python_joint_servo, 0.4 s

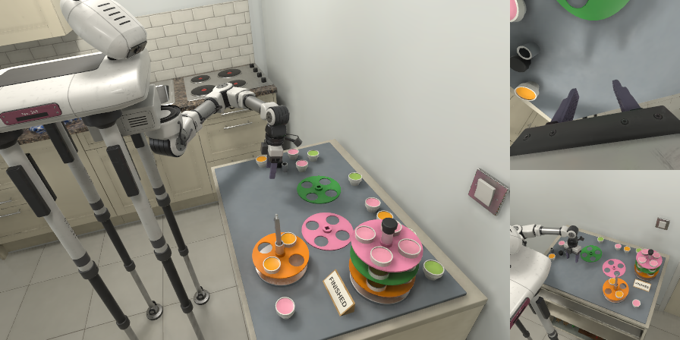R joints -53 92 84 126 74 97 -69, 579 -68 112, -19 1 -98, -10 -99 1, 63. Torso joints 687. Base. Camera 372 -1018 808, 12 81 -58, 97 -23 -11
arm.servo_j([-0.917, 1.613, 1.467, 2.198, 1.293, 1.697, -1.198])
arm.gripper.move(0.063)
torso.move(0.687)
base.move(0.000, 0.000, 0.000)

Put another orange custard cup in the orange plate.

arm.servo_j([-1.152, 1.663, 1.549, 2.238, 1.361, 1.681, -0.683])
